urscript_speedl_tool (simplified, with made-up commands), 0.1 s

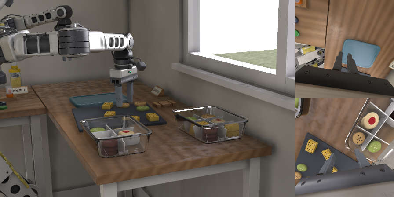R -91 373 1581, -1 100 0, -48 0 -88, 60. L -380 285 2106, 0 100 1, 93 0 36, 15. Base. Camera 1268, -1 22 97, 100 3 0

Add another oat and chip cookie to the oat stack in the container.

right: speedl(in_tool([-0.129, -0.199, 0.000, 0.05, -0.01, 0.03]), a=5)
right: rq_move(115)
left: speedl(in_tool([0.000, 0.000, 0.000, 0.00, 0.00, 0.00]), a=5)
left: rq_move(220)
set_base([0.000, 0.000, 0.00])
